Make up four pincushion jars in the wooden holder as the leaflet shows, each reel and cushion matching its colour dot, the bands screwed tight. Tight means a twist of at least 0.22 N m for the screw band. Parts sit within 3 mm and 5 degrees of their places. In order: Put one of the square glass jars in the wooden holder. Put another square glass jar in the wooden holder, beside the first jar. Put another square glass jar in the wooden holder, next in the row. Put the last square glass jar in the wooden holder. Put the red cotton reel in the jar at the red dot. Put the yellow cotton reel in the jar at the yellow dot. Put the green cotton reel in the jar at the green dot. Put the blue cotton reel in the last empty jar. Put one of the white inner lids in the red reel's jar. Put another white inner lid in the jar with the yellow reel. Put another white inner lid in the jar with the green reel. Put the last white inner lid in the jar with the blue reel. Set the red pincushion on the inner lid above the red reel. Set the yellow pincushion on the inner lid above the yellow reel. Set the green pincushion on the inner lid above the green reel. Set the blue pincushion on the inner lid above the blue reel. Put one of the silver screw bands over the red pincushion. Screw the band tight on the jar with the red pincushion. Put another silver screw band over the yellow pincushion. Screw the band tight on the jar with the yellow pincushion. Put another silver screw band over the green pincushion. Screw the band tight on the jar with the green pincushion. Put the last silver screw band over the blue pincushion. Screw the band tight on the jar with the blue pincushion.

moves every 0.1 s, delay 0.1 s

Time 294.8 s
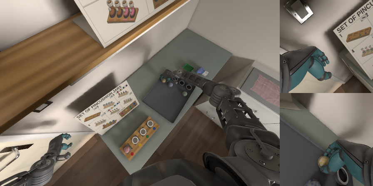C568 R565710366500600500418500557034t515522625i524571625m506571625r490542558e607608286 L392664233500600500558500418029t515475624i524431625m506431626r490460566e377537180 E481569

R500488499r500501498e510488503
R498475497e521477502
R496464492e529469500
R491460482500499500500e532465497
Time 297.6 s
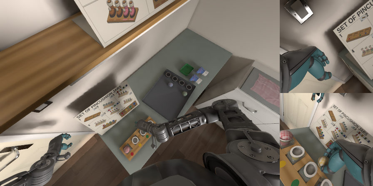C568 R504684250500600500410500545034t515522625i524571625m506571625r490543555e614619271 L392664233500600500558500418029t515475624i524431625m506431626r490460566e378537180 E481569

R478503456
R480504462500499500500e472523485
R486506472
R491507483500499500500
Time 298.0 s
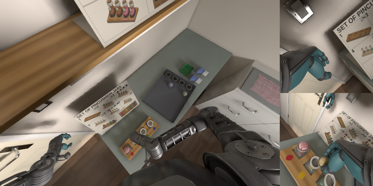C569 R495685232500600500410500543034t515522625i524571625m506571625r490543555e601631264 L392664233500600500558500418029t515475624i524431625m506431626r490460566e378537180 E481569

R496505491
hold
hold
hold
hold
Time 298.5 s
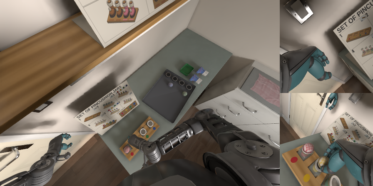C568 R493687229500600500409500542034t515522625i524571625m506571625r490543555e597634261 L392664233500600500558500418029t515475624i524431625m506431626r490460566e378537180 E481569

R500501500499500497500
R500503500498500494500
R499504501497500493500
R498504501497500493500
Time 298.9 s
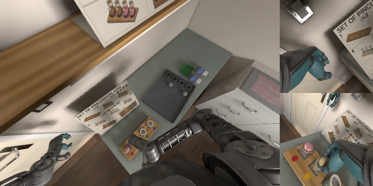C569 R493688229505600498410506542034t515522625i524571625m506571625r490543555e596634262 L392664233500600500558500418029t515475624i524431625m506431626r490460566e378537180 E481569

R499504501497500495500
R499504500498500497500
R500504500499500498500
R500504500
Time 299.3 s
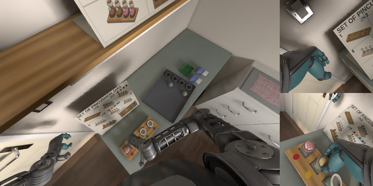C568 R493689229512599494410513542034t515522625i524571625m506571625r490543555e593635262 L392664233500600500558500418029t515475624i524431625m506431626r490460566e378537180 E481569

R500503500
R500502500501500502500
R499502500502500504500
R501502499503500506500
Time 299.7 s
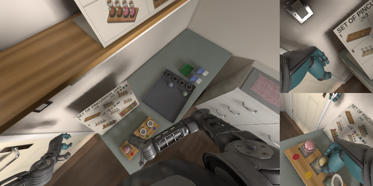C568 R493691229511599495410512542034t515522625i524571625m506571625r490543555e593635262 L392664233500600500558500418029t515475624i524431625m506431626r490460566e378537180 E481569

R502502499503500507500
R503502499503500508500
R502502499502500505500
R501501499
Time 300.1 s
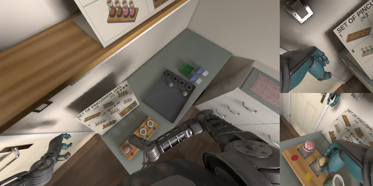C568 R494691229501600499409501542034t515522625i524571625m506571625r490543555e597634260 L392664233500600500558500418029t515475624i524431625m506431626r490460566e378537180 E481569

R500501500
Rt500509498i500496499m500495499
Rt500503500i500499500m500498500
Rt500499500i500501500m500501500
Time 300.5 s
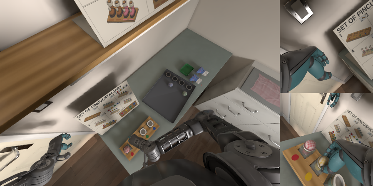C569 R494692229500600500409500542034t515522625i524571625m506572626r490543555e598634260 L392664233500600500558500418029t515475624i524431625m506431626r490460566e378537180 E481569

Rt500497500i500503500m500503500
Rt500495500i500505500m500505500
Rt500493500i500506500m500507500r500498505
Rt500496500m500504500r500497506
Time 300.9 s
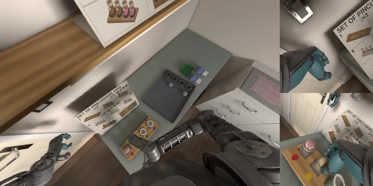C569 R494692229500600500409500542043t515518625i524575625m506576626r490543556e598634260 L392664233500600500558500418029t515475624i524431625m506431626r490460566e378537180 E481569

Rm500501499r500498506
Rr500500506
hold
hold
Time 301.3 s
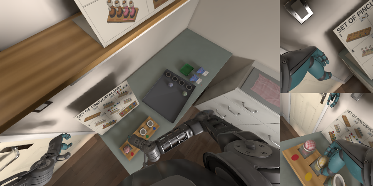C569 R494692229500600500409500542048t515515625i524578625m506578625r490540564e598634260 L392664233500600500558500418029t515475624i524431625m506431626r490460566e378537180 E481569

Rr500500501
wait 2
R500487500500501500500i500501500m500501500e499499504
R502476502500502500500e501497505
R514476513500506500500e515491505
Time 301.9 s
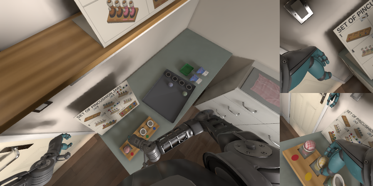C569 R494690229500600500410500543049t515515625i524578625m506578625r490540566e598634261 L392664233500600500558500418029t515475624i524431625m506431626r490460566e378537180 E481569

R529482524500509500500e530483505
R538490531500511500500e540476506
R541497534500511500500e542471505
R541500535501511500500e542467503
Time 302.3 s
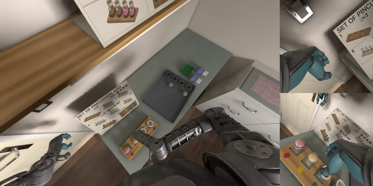C569 R504682238500600500416500553049t515515625i524579625m506579625r490540566e609627263 L392664233500600500558500418029t515475624i524431625m506431626r490460566e378537180 E481569

R542500536501511500500e540465501
R542500536500512500500e537462500
R542500536500512500500
R541500536500511500500
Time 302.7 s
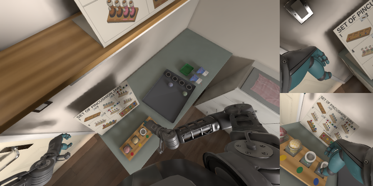C569 R523682253500600500426500567049t515515625i524579625m506579625r490540566e627612264 L392664233500600500558500418029t515475624i524431625m506431626r490460566e378537180 E481569

R541500535500511500500
R542500536500511500500
R542500536500511500500
R542500536500512500500
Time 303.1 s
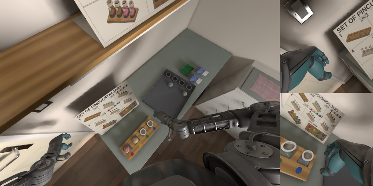C569 R541682268500600500438500578049t515515625i524579625m506579625r490540566e639594261 L392664233500600500558500418029t515475624i524431625m506431626r490460566e378537180 E481569

R541499535500512499500
R542499535501511499500
R542500536501511500500
R542500536500511500500
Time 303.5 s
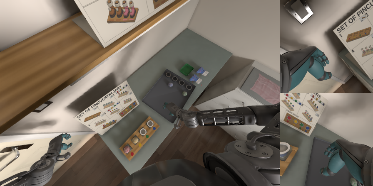C569 R559682284500600500452500588049t515515625i524579625m506579625r490540566e645579258 L392664233500600500558500418029t515475624i524431625m506431626r490460566e378537180 E481569

R541499536500511500500
R541499535500512500500
R542500535500512500500
R542500536501511500500
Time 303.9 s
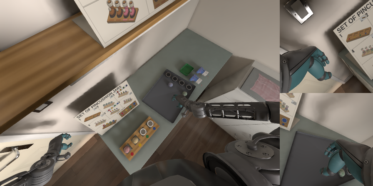C568 R577682299500600500468500595049t515515625i524579625m506579625r490540566e647569256 L392664233500600500558500418029t515475624i524431625m506431626r490460566e377537180 E481569

R542499536501511500500
R541499535500511500500
R541501535500511500500
R540508534500511500500
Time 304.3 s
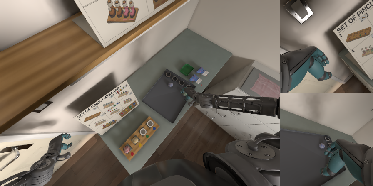C569 R596682315500600500485500599049t515515625i524579625m506579625r490540566e648565254 L392664233500600500558500418029t515475624i524431625m506431626r490460566e378537180 E481569

R536518531500511500500
R526529523501511499500
R516537514501510499500
R507533506500507499500
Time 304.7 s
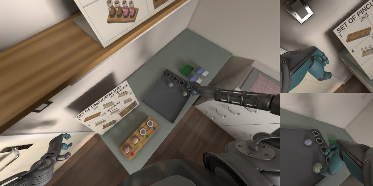C568 R611689328500600500501500600049t515515625i524579625m506579625r490540566e647571257 L392664233500600500558500418029t515475624i524431625m506431626r490460566e377537180 E481569

R502524502500504500500
R501512501
hold
hold
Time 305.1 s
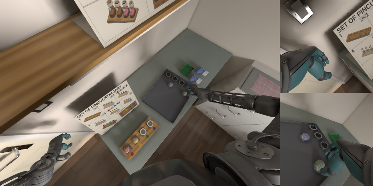C568 R613700329499600500508500600049t515515625i524579625m506579625r490540566e644580260 L392664233500600500558500418029t515475624i524431625m506431626r490460566e377537180 E481569

hold
hold
R500508500
R500515500500501499500
R499519499e494513506
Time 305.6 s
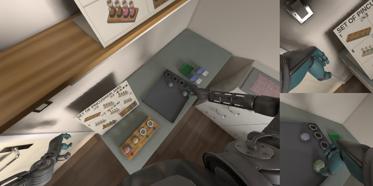C568 R613701330500600500508500600049t515515625i524579625m506579625r490540566e644581260 L392664233500600500558500418029t515475624i524431625m506431626r490460566e377537180 E481569

R499519500500500500500
R499515501
R500511499
hold
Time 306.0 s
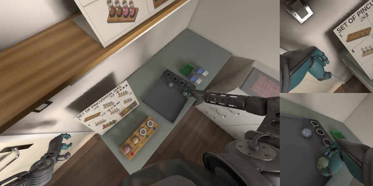C568 R613709329500600500509500600049t515515625i524579625m506579625r490540566e641586262 L392664233500600500558500418029t515475624i524431625m506431626r490460566e378537180 E481569

hold
R500500500
Rt500506499i500495500m500495500
hold
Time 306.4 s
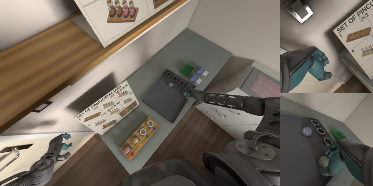C568 R613710329500600500509500600049t515515625i524579625m506579625r490540566e641587262 L392664233500600500558500418029t515475624i524431625m506431626r490460566e378537180 E481569

Rt500505500i500495500m500495500
Rt500503500i500495500m500496500
Rt500503500i500495500m500496500
Rt500499500i500495500m500495500
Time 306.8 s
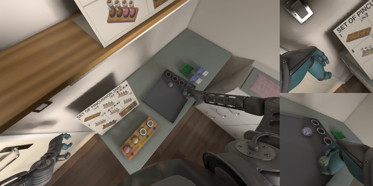C569 R613710329500600500509500600037t515521624i524572626m506573625r490540566e641587262 L392664233500600500558500418029t515475624i524431625m506431626r490460566e378537180 E481569

Rt500502500i500499500m500499500
Rt500507499i499498499m500499499r500500499
Rt501513498i499497499m500498499r500500497
Rt501513498i499495499m500496499
Ri499493499m500495499r500500497
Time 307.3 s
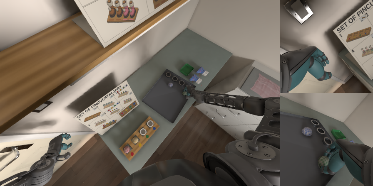C569 R613710329500600500509500600034t515522624i524571625m506572625r490540564e641587262 L392664233500600500558500418029t515475624i524431625m506431626r490460566e378537180 E481569

Rm500494499r500500497
Rt501507499i500494499m500496499
Ri500495499r500500497
hold
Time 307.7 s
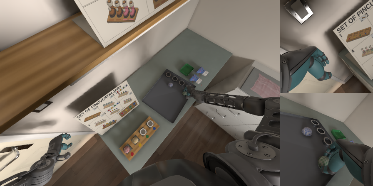C568 R613710329500600500509500600034t515522625i524571626m507571625r490540560e641587262 L392664233500600500558500418029t515475624i524431625m506431626r490460566e378537180 E481569

Rt500508498r500501497
hold
hold
R499488499500499500500r500501499
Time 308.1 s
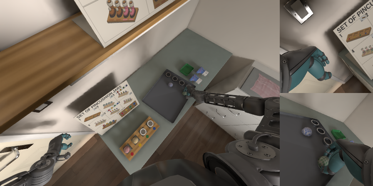C568 R613710329500600500509500600034t515521624i524571625m507571625r490541557e641587262 L392664233500600500558500418029t515475624i524431625m506431626r490460566e378537180 E481569

R497475497500497500500
R492463493500493500500
R483459487500489500500
R474462479500487500500t501509499r500501500
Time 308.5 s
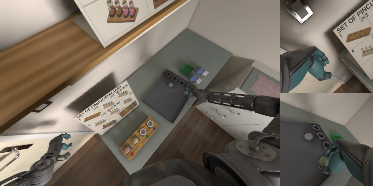C568 R610698327500600500501500600034t515521624i524571625m507571625r490542556e644580260 L392664233500600500558500418029t515475624i524431625m506431626r490460566e378537180 E481569

R468470473500487500500t501510498i499495499m500496499
R463479469500487500500t501512498i499494499m500495499
R461486467500487500500r500500499
R459492466499487501500
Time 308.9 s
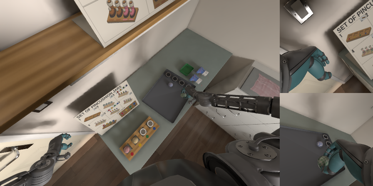C569 R596686315501600501482500598034t515522624i524571625m507571625r490543556e647569256 L392664233500600500558500418029t515475624i524431625m506431626r490460566e378537180 E481569

R459496466499487501500t501510498
R459499466500487500500t501508499i499495499m499496499
R458500465500487500500
R458500465499487500500r500500501
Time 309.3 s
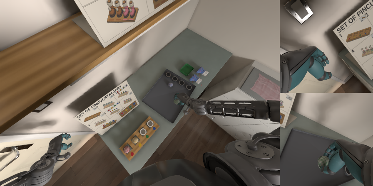C568 R578684300500600501463500593034t515522624i524571626m506571625r490543555e647570256 L392664233500600500558500418029t515475624i524431625m506431626r490460566e378537180 E481569

R459501465499486500500m500497499
R459501466500486500500
R458500466500487500500
R458500466500487501500e490526509
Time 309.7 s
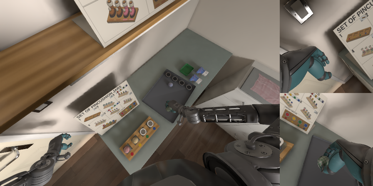C569 R560684285501600500445500584034t515521624i523571626m506571625r490543556e645578258 L392664233500600500558500418029t515475624i524431625m506431626r490460566e378537180 E481569

R459501465500487501500
R459500466500487500500
R459501465499487500500
R458500466499487500500
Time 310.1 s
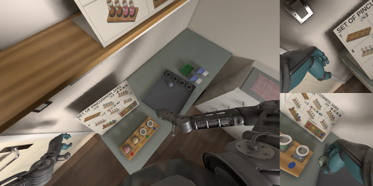C568 R541684270500600500430500571034t515522624i523571626m506571625r490543556e640591262 L392664233500600500558500418029t515475624i524431625m506431626r490460566e378537180 E481569

R458500465500487500500
R458501465500487500500
R459502466500487500500e469536507
R462503468500488500500e468532506
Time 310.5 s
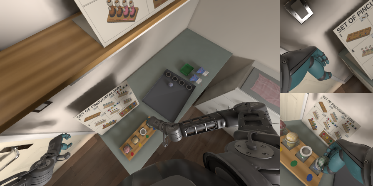C569 R523684255500600500417500556034t515522624i523571626m506571625r490543556e630607264 L392664233500600500558500418029t515475624i524431625m506431626r490460566e378537180 E481569

R466504472500489500500e469528504
R475506479499492500500
R484507487499495500500
R493504494
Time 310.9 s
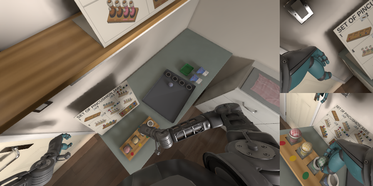C569 R510686245500600500410500544034t515522624i523571626m506571625r490543556e617619266 L392664233500600500558500418029t515475624i524431625m506431626r490460566e378537180 E481569

R498501498500499500500
hold
hold
hold
R500502501499500498500
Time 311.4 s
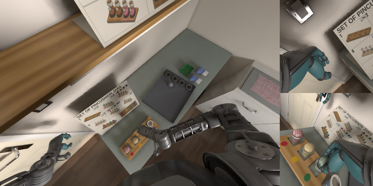C568 R509687244500600500409500542034t515522624i523571626m506571625r490543556e615621266 L392664233500600500558500418029t515475624i524431625m506431626r490460566e378537180 E481569

R500503502498500495500
R499504502497500493500
R499504501497500493500
R499504501498500495500t499508498i500496499
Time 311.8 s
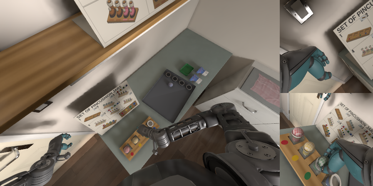C568 R509688244506600497410507542034t515522624i523571626m506571625r490543556e613622267 L392664233500600500558500418029t515475624i524431625m506431626r490460566e378537180 E481569

R499504501498500496500
R500504500
R500503500
R500503500501500501500
